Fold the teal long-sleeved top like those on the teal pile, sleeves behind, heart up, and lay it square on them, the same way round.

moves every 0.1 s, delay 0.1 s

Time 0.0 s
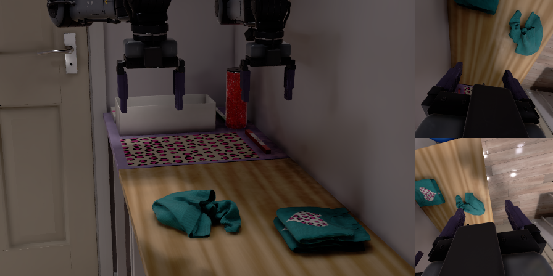C517 R472579545500600500402500479094e422537620 L534590615500600500402500479094e518544704

hold
R500502500 L500502500
R500507500e500507500 L500507500e500507500
R500514500e500515500 L500514500e500515500
R500519500e500520500 L500519501e500520500
R500523500e500521500 L500523500e500521500
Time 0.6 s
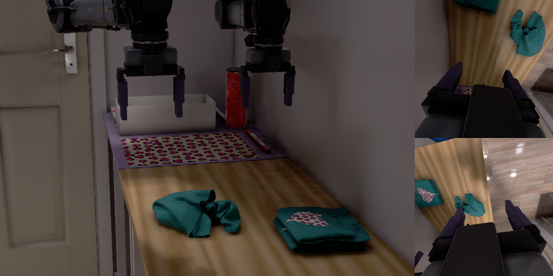C517 R472585545500600500402500479094e422542620 L534596615500600500402500479094e518549704

R500525500e500521501 L500525500e500521500
R500524500e500521501 L500524500e500520500
R500521500e500520500 L500522500e500520500
R500520500e500520500 L500520500e500520500
R500520500e500520500 L500519500e500520500
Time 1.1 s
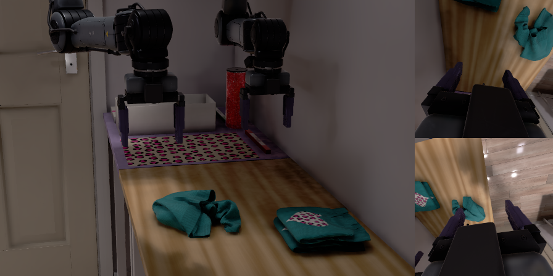C517 R472597545500600500402500479094e422551620 L534608615500600500402500479094e518559704

R500519500e500520500 L500519500e500520500
R500518500e500520500 L500519500e500520500
R500519500e500520500 L500519500e500520500
R500520500e500520500 L500519500e500520500
R500520500e500520500 L500520500e500520500
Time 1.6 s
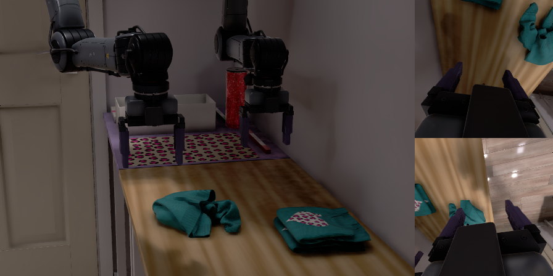C517 R472608545500600500402500479094e422562620 L534619615500600500402500479094e518570704

R500517500e500520499 L500518500e500520500
R500512500e500518499 L500512500e500519500
Re500510499 L500505500e500511500
R500501500
hold
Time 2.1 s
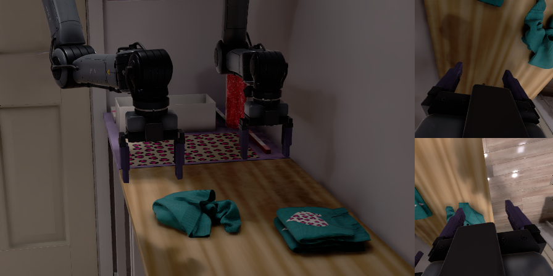C517 R472614545500600500402500479094e422572620 L534625615500600500402500479094e518579704

hold
hold
R505504503500493500496 L494501497498499499495
R510507506500486500492 L488501494495498498490
R511509508500484500500 L486501494494498498500
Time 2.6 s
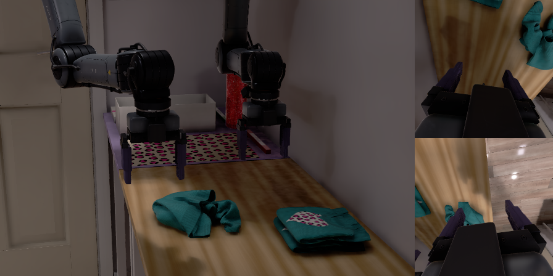C517 R473615546500600500404500472094e423572620 L532626614501600497402500478094e519579704

R510509508500483500490 L486500493494498499485
R511508508500483500500 L486500492494498499500
R511508508500484500496 L486500492494498498495
R511509508500484500500 L487501493494498498500
R511509507500484500496 L486501493494498498495
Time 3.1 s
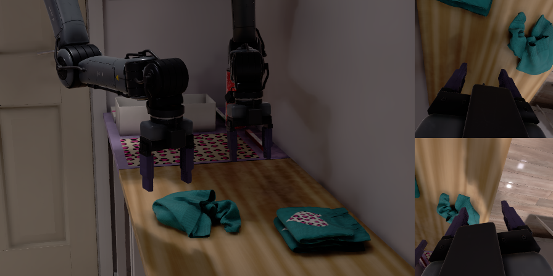C517 R479620551500600500418500443078e425572623 L524626610505599486403501474074e527578708

R511508507500484500500 L485500492494498498500
R510507507500485500500 L488500493494499499500
R506504504500490500500 L493500496
L496500499499500500500
R500500499
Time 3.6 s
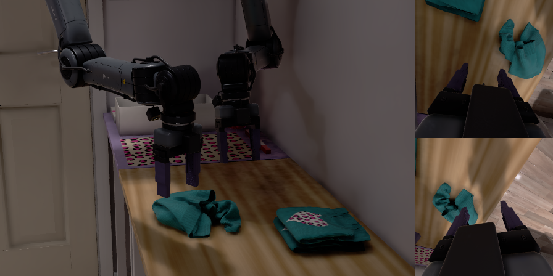C517 R484623554499600500434500425074e427572623 L518626607508597478404501472069e541576706

Re503498498
hold
R501501501500498499496e504497496 L498500499499499500496
R505504505500492499500 L493500497497499499500
R509507507500486500492 L488500493495499498491
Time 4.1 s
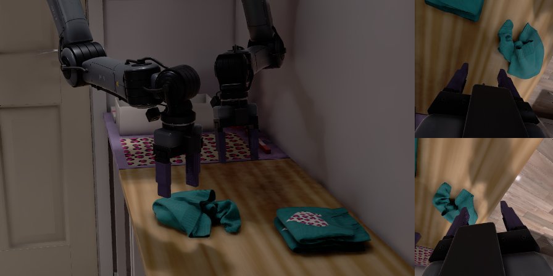C517 R484624554500600499436500423074e428571622 L518626607508597476404501471069e542576705

R501500500500500500500 L501500500500500500500
hold
R499498498
hold
hold
hold
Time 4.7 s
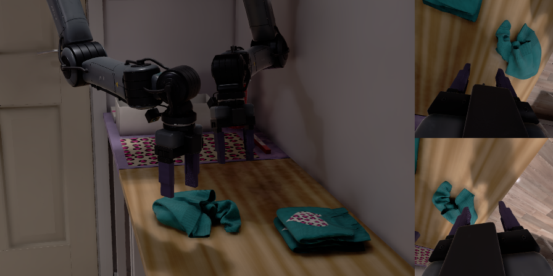C517 R485624554500600499438500422066e428571622 L516626606508597476405500470060e545576704

B500499502
B500496508
B501492515
B502488523
B503484530
B503480537
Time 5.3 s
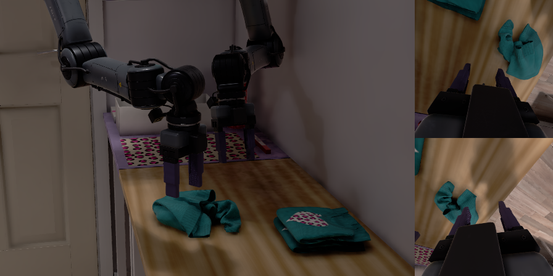C517 R487624555500600499441500419066e427571620 L517626608509597476406501466060e540576707

L500500500 B503477543
B504474549
B505471555
B506469561
B506466565
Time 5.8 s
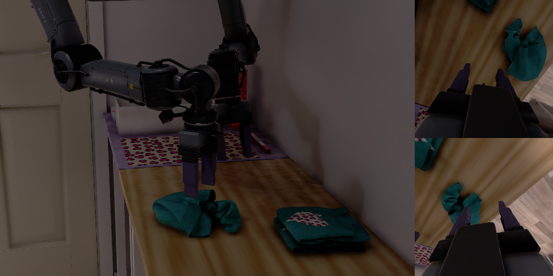C517 R496624556500600500456500410066e426571610 L516626614513597478413501450060e521576715

B507464569
B507462573
B508460577
B508459579
B508458580
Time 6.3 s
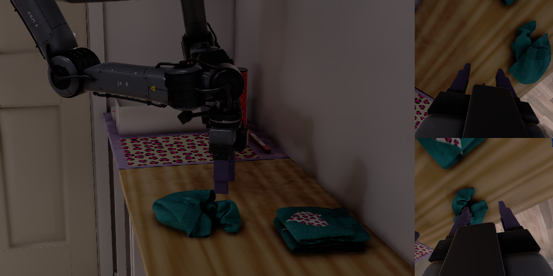C517 R509624561500600500482500402066e427571594 L513626622519597482430500429060e490576721

B508458581
B509457583
B509457582
B508458581
B508459579
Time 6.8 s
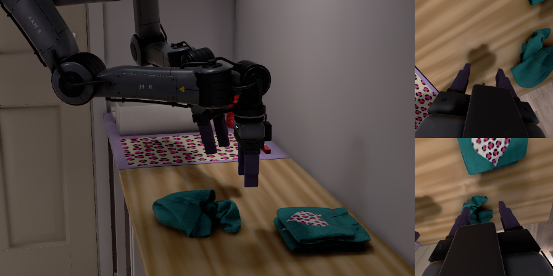C517 R522624572500600500514500401066e433571577 L506626630523597489455500411060e454576718

B508460577
B508461574
B507463570
B506466566
B506468562
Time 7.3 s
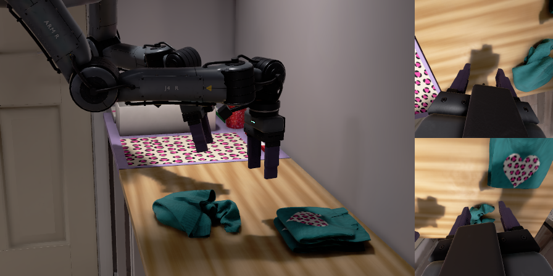C517 R530624584501600500542500409066e444571564 L498626636525597496483500401060e423576704

B505471557
B504474551
B504477544
B503480538
B503483531
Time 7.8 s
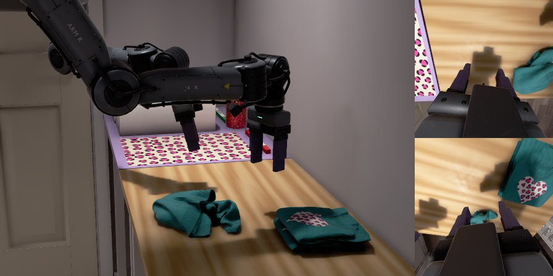C517 R534624595501600500561500421066e455571556 L491626638526597502506501400060e401576688

B502487524
B501491517
B500495510
hold
hold
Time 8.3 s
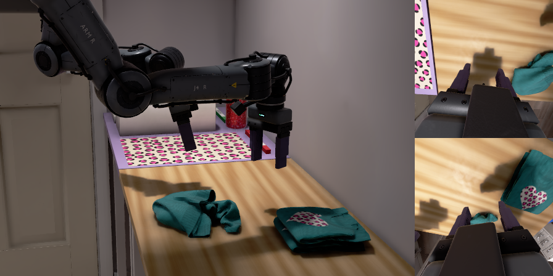C517 R534624598501600500566500425066e458571554 L489626639525597504513501401060e397576683

hold
hold
R492500488500505500484 L502500490499506499481
R484500476500509500500 L505500481499512498482
R479501470500511500500 L505501477498514498500
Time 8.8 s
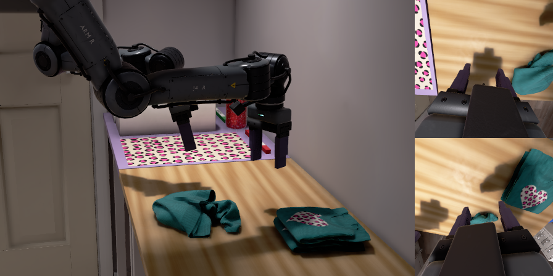C517 R533624597501600500564500423066e456572553 L489626638526596502509500400060e397576682

R481500472500511500500 L506501478498515498500
R481501472500511501500 L505501479498515499500
R481501471499511501500 L505500479498514498495
R481500472499511500500e474509487 L505500478498514498500
R481500472500511500500e474507487 L505500479499514498500
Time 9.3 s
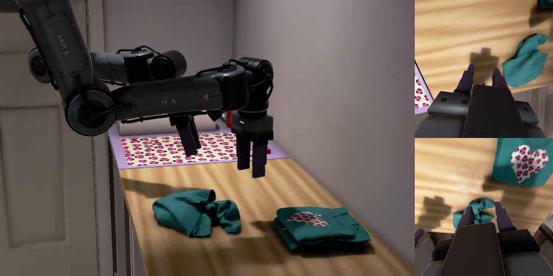C517 R522624581500600500547500411050e440579548 L492626625528595491481497402044e396578672

R481501472500511501500 L506500478498514498500
R482501474500511501500 L506500478498515498500
R484505481500510500500 L504501478498515498500
R486509489499509500497 L505500478498514498497
R487511494499509500500 L505500479498514498500
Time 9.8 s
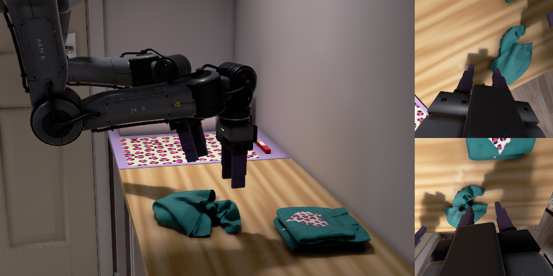C517 R512625567500600501527500404050e427582543 L494626613528594480455495411044e396580660

R487511493500509500496 L505500479498514498495
R486510493500508500500 L504500478498514498500
R487510493500508500500 L504500478499514498500
R487511493500509500500 L505500479499514498500
R488510494500508500500 L504500481498513499500
